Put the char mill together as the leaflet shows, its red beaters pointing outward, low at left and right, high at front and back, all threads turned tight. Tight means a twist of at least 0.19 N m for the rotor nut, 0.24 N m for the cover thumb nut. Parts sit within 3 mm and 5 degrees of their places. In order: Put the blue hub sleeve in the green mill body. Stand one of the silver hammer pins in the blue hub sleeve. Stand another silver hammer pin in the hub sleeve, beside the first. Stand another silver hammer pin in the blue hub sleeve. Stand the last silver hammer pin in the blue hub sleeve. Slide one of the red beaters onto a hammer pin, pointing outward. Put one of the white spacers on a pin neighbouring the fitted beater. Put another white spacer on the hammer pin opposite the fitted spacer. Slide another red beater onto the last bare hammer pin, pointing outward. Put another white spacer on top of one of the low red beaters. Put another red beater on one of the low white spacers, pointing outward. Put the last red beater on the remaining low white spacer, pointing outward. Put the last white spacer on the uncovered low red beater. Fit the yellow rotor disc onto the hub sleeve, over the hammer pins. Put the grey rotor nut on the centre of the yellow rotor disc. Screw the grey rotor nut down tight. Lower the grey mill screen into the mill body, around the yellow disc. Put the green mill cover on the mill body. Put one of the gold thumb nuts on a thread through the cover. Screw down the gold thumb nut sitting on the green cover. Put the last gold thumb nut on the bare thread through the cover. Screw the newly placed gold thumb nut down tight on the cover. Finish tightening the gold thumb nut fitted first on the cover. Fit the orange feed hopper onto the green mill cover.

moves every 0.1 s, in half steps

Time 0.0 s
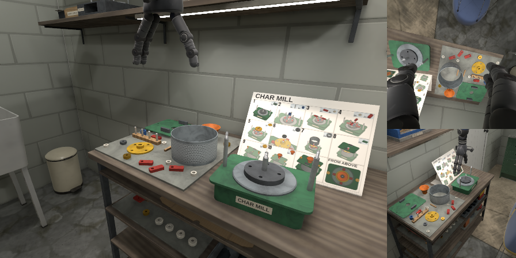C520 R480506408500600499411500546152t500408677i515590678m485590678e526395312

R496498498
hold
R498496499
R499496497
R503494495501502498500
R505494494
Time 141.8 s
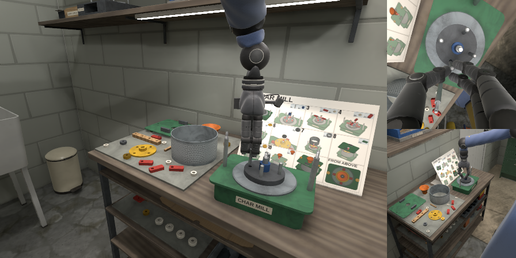C520 R542569395502600493482494402000t500489675i515512678m485504675e497442309

hold
R497496501
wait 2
R497500501495500497500
R497502501491500496500
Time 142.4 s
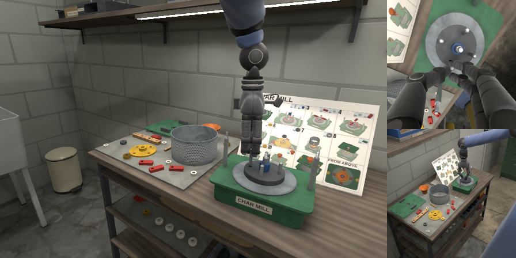C520 R542570396503600491482492402000t500489675i515512678m485504675e497442310

R496502503493500496500
R497500501t500506498i500489495
R498500499
R496502498
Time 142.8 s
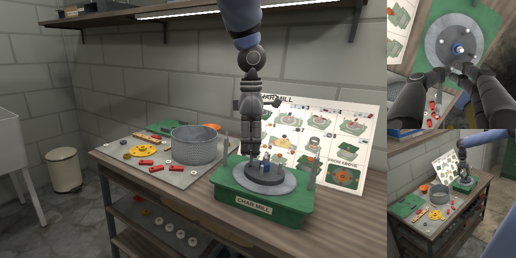C520 R542571396504599489482490402000t500488676i515511678m485504675e497442313

R496502498
R497504501
R497506501
R497508501
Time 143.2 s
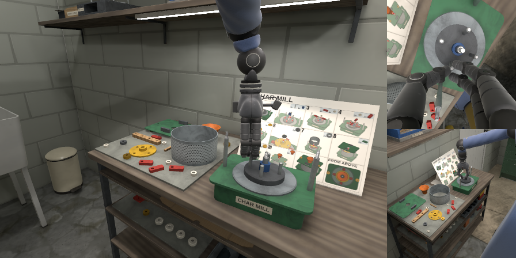C520 R542572396504599489482490402000t500488676i515511678m485504675e497443313

R496510498
R496510498
R497506501
R497504501
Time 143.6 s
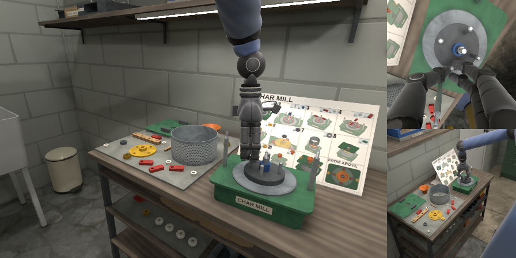C520 R542575396504599489482490402000t500488676i515511678m485504675e498445314

hold
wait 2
Rt500505498i500492497
Rt500502499i500497499
Rt500499500i500501500m500501500
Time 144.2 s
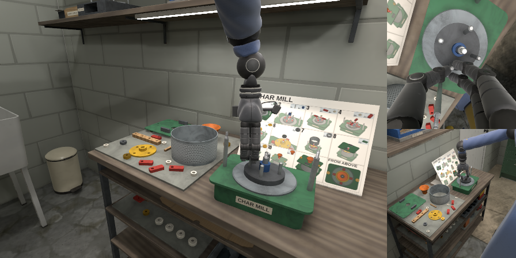C520 R542575396504599489482490402000t500488676i515512678m485504675e498445314

Rt500498500i500502500m500503500
Rt500496500i500503499m500504500
Rt500495500i500504499m500505500
Rt500494500i500505500m500509502
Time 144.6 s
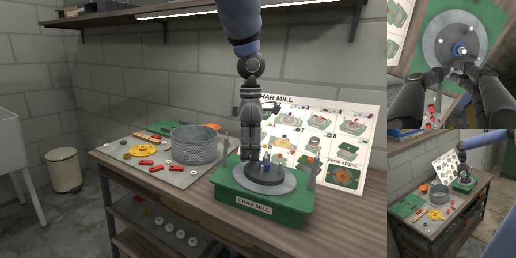C520 R542575396504599489482490402004t500484676i515515677m485507675e498445314

Rm500510502
Rm500508502
hold
Rm500503501
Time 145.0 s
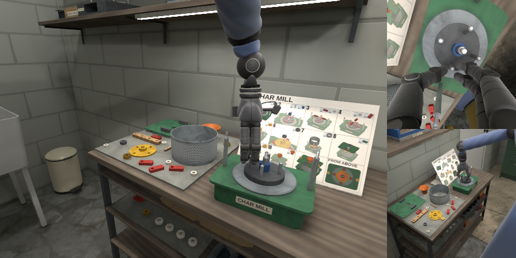C520 R542575396504599489482490402015t500480676i515518678m485517677e498445314

Rt500500501
hold
R496490500
R496482500
R497478501
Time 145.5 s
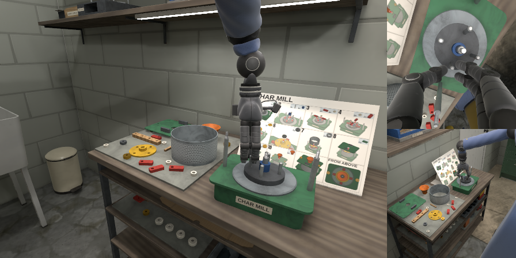C520 R542574396504599489482490402016t500480677i515518678m485518678e498444313

R497482501
R498488499
hold
hold
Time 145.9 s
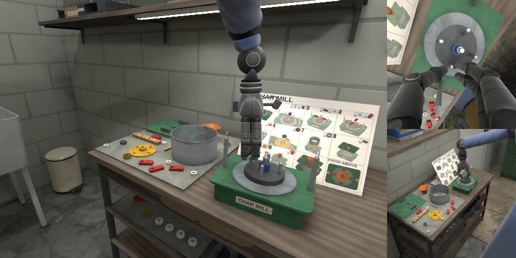C520 R542571396504599489482490402016t500480677i515518678m485518678e497443313

hold
Rt500496501i500504501m500504501
Rt500479506i500521506m500521506
Rt500455506i500543506m500543506
Rt500439500i500559501m500559501
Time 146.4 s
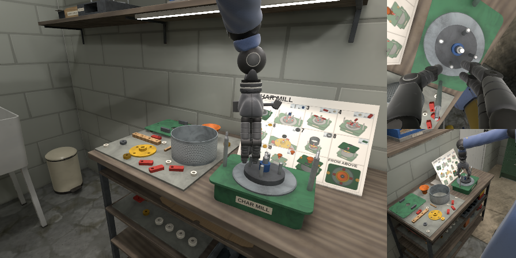C520 R542571396504599489482490402057t500459683i515538684m485538684e497443313

Rt500449494i500547496m500548496
Rt500472493i500532493m500532493
Rt500488495
Rt500496498
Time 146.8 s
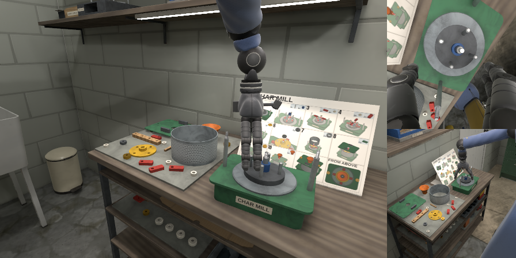C520 R542571396504599489482490402152t500410677i515588679m485588679e497443313

hold
R496496500t500508500i500492500m500492500
R495494502t500513500i500488500m500488500
R493488501t500512500i500489500m500489500
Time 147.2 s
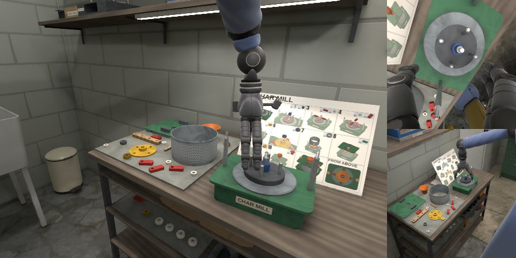C520 R542571396504599489482490402143t500416677i515582679m485582679e497443313

R490484502t500509499i500490499m500490499
R485478504t500507500i500489500m500489500
R479472505t500506500i500489500m500489500
R472466506504500502500t500506500i500489500m500488500
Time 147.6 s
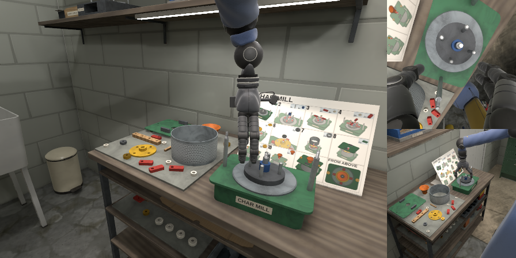C520 R540567396504599489482490402119t500427677i515569678m485568678e497441312

R467464508505500503500t500507500i500489500m500489500
R462462508507500504500t500507500i500489500m500489500e496486480
R454464511507498504500t500508500i500489500m500489500
R449468513509498504500t500509500i500495500m500495500
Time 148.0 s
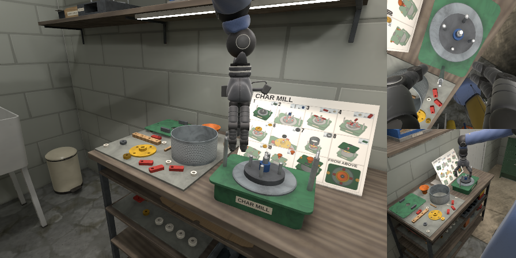C520 R532560398503600494483494402098t500435677i515555678m485555678e496437306

R446476513509500504500t500509500i500495500m500496500
R444484514507500504500t500509500m500498500
R441494515505498503500t500498500i500498500
R440502517t500501500i500495500m500495500
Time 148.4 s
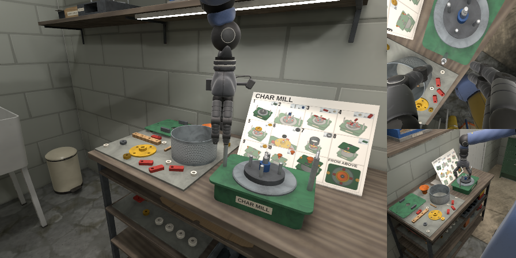C520 R520557401501600499484500401085t500444677i515551678m485551678e496436301

R438510516t500504500i500499500m500499500
R438514516t500504500i500498500m500498500e503506513
R437514518i500502500m500501500e503506513
R437516518t500502500e503510517
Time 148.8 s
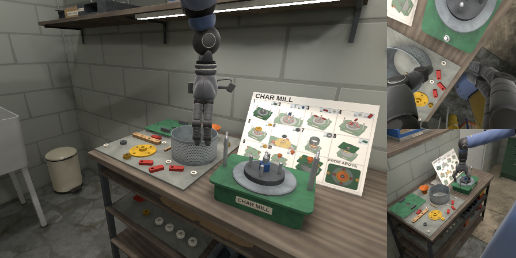C520 R507560405501600500484500401081t500446677i515549678m485549678e496437303

R441520515499498502500e504514520
R444526514496498503500m500501500e504514529
R448530514
R455536513495500502500
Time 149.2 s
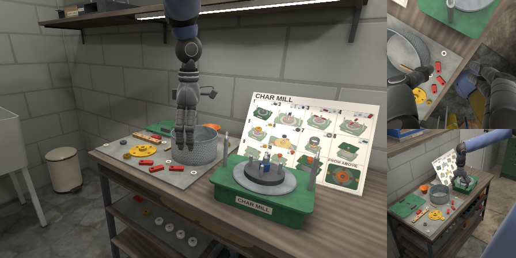C520 R495566408500600498485498401080t500448677i515551678m485550678e496439309

R461540512495500502500
R464546509496498500500
R470550507496498500500
R475552505495500502500
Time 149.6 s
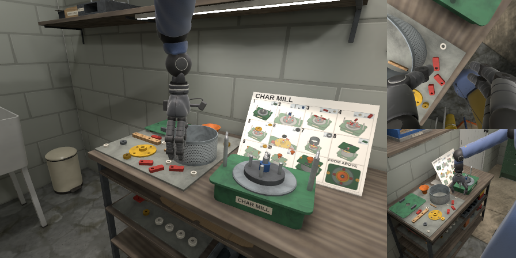C520 R488577410499600494486494401080t500448677i515551678m485550678e497444318

R479552505495500502500e504528533
R482546504496500500500
R487538504
R488532501498500499500
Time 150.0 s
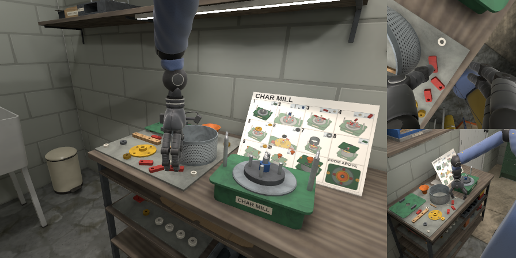C520 R485588411499600490485490402080t500448677i515551678m485550678e498450324

R490524502
R492516503500500500500
R495510502
hold
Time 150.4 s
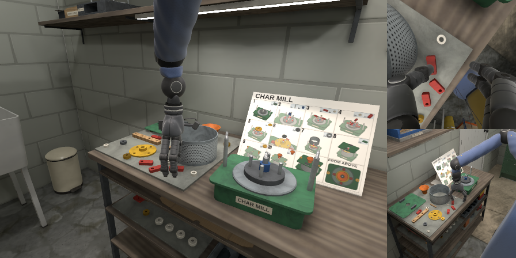C520 R484592411498599490486489402080t500448677i515551678m485550678e498453327

hold
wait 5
R496498498
hold
hold
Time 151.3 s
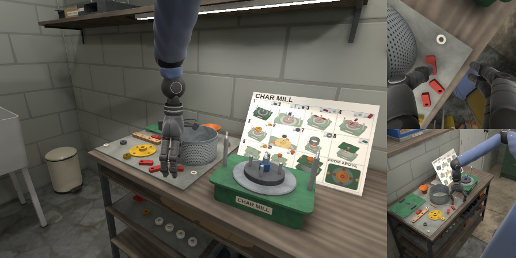C520 R484592411498599490486490402080t500448677i515551678m485550678e498453326

hold
R496506500
R493516501
R494518499
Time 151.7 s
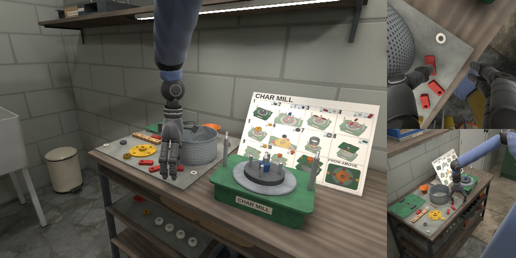C520 R483595411498599490486490402080t500448677i515551678m485550678e498454327

R496512500
R498508499
R496508498
R492508494t500499500
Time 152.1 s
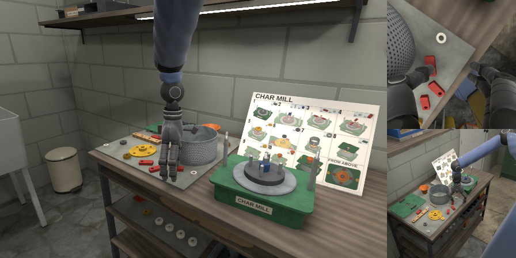C520 R483596411499600491485491401079t500449676i515551678m485550678e498456326

R487506491
R478506487t500499500
R472506484
R470506480t500501501
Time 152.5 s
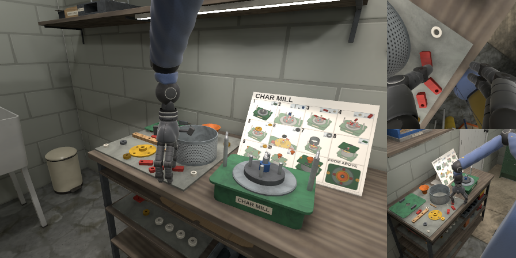C520 R479596409499600492485492401082t500446676i515551678m485550678e499456324

R470506480t500502501e499502506
R475506483t500503501
R481506488t500505501
R488506492
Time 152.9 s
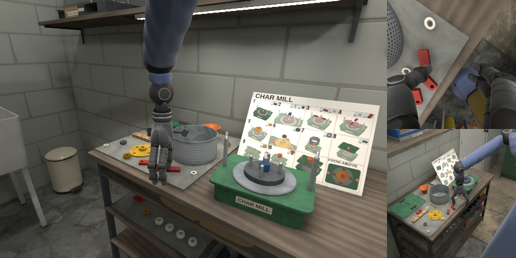C520 R475596406499600492485492401083t500445677i515551678m485550678e499455323

R492504494t500506500
R494498495t500507500
R495490497
R496482498t500505500
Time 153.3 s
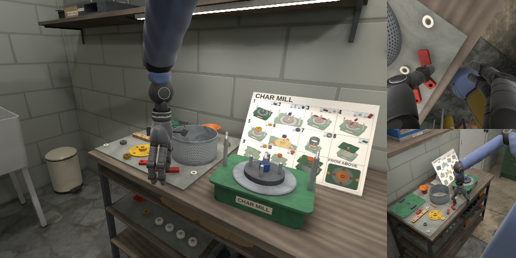C520 R475595406499600491485491402077t500451677i515551678m485550678e499455323

R497476501t500499500
R497482501t500497500
hold
hold
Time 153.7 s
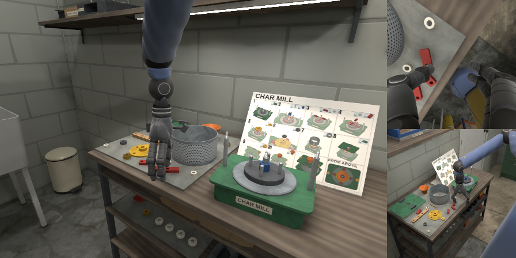C520 R475592406499599490486490402079t500449677i515551678m485550678e498453323

hold
hold
Rt500504499i500496500m500496499
Rt500510490i500488488m500488487
R497496501t500512486i500488487m500488486
